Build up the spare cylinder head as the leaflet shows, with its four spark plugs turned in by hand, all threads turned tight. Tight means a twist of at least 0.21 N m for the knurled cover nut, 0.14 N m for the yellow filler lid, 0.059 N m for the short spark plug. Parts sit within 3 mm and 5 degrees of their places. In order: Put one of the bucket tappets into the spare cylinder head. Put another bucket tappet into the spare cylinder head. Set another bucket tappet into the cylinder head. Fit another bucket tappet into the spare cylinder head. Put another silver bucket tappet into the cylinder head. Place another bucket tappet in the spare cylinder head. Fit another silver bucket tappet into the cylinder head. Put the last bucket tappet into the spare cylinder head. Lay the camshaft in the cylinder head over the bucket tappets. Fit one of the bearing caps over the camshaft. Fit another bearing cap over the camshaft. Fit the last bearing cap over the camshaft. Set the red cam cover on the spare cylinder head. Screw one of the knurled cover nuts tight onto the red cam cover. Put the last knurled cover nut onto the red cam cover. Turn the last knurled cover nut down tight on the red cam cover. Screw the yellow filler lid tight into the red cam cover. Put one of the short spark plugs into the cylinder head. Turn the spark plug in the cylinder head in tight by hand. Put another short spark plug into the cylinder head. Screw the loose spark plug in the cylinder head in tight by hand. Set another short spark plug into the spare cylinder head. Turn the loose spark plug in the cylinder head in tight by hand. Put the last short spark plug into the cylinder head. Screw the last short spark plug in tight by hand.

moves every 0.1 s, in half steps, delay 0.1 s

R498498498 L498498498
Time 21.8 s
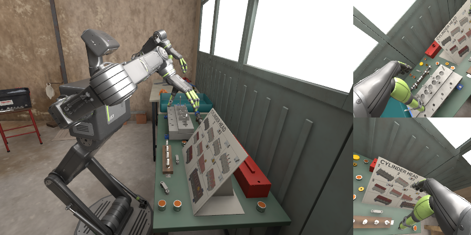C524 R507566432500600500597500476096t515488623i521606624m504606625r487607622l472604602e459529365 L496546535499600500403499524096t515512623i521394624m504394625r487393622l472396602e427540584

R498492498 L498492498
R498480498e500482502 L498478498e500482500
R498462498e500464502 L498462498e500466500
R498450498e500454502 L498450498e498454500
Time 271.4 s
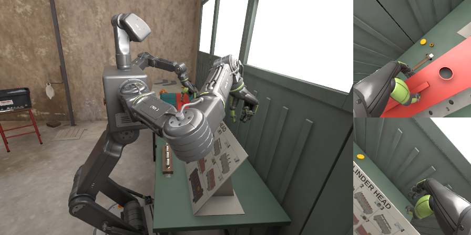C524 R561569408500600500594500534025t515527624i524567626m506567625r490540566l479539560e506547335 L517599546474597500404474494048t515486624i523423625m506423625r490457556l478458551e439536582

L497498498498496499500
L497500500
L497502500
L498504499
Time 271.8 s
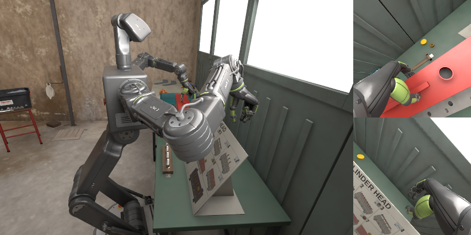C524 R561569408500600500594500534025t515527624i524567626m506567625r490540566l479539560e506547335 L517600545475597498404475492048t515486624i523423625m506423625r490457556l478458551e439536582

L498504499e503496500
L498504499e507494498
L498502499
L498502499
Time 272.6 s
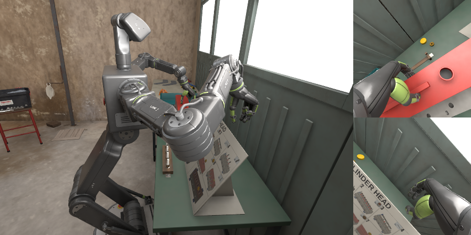C524 R561568408500600500594500534025t515527624i524567626m506567625r490540566l479539560e506547335 L517603545475597499403475492048t514486624i523423625m506423625r490457556l478458551e440537582

L497494500
Li499516497
hold
L496494499
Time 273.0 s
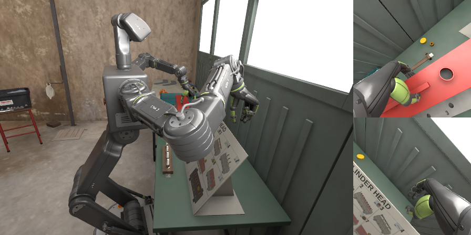C524 R561569408500600500594500534025t515527624i524567626m506567625r490540566l479539560e506547335 L517603545474597499404474492048t514486624i523424625m506423625r490457556l478458551e440537582

L496494499
hold
L496490499
L496482499
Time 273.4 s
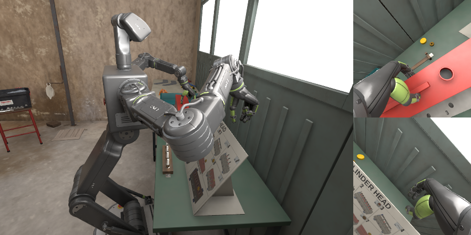C524 R561569408500600500594500534025t515527624i524567626m506567625r490540566l479539560e506547335 L517603545475597499404475492048t514486624i523423625m506423625r490457556l478458551e440537582

L497474500
L498472499497500500500
L497476500494500501500
L496484502494498501500
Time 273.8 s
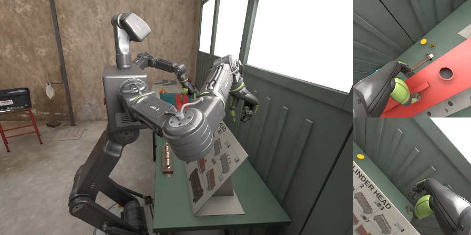C524 R561569408500600500594500534025t515527624i524567626m506567625r490540566l479539560e506547335 L516600545475597497404475493048t514486624i523423625m506423625r490457556l478458551e438536582

L496490502494498501500
L497494500496498499500
L498494499
hold
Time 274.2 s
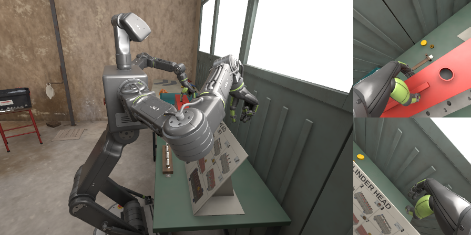C524 R561569408500600500594500534025t515527624i524567626m506567625r490540566l479539560e506547335 L516599546475597494404475492048t514486624i524423625m506423625r490457556l478458551e437537582

hold
hold
hold
L498494499
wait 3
L500496497503500500500
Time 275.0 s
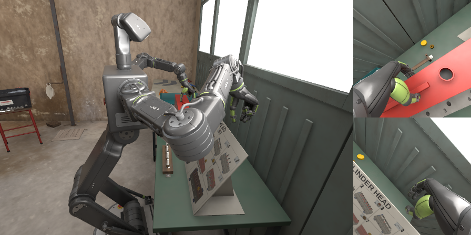C524 R561569408500600500594500534025t515527624i524567626m506567625r490540566l479539560e506547335 L516599546476597493403475492048t514486624i523423625m506423625r490457556l478458551e437537583

L500500497506498499500
L498502499504498501500
L498504499
L498504499
